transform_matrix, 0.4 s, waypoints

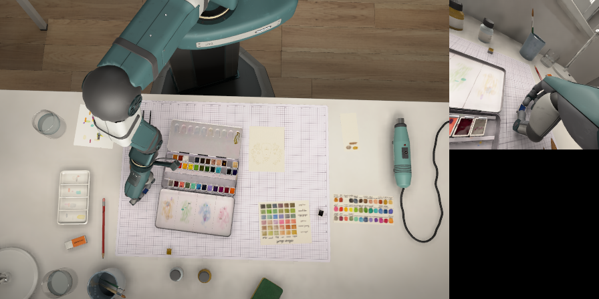R 394 -310 755, 9 6 -99, 59 -80 1, 6, tips 18 31 107, 18 61 108, 7 44 68. Camera 573 -121 2021, -18 6 -98, 29 96 0
matrix: 0.799 0.594 0.091 0.394 0.591 -0.804 0.058 -0.310 0.108 0.007 -0.994 0.755; gripper: 0.006; thumb: 0.018 0.031 0.107; index: 0.018 0.061 0.108; middle: 0.007 0.044 0.068

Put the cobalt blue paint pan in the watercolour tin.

matrix: 0.797 0.598 0.091 0.395 0.595 -0.802 0.059 -0.303 0.108 0.007 -0.994 0.784; gripper: 0.000; thumb: 0.018 0.035 0.104; index: 0.019 0.055 0.106; middle: 0.007 0.045 0.064
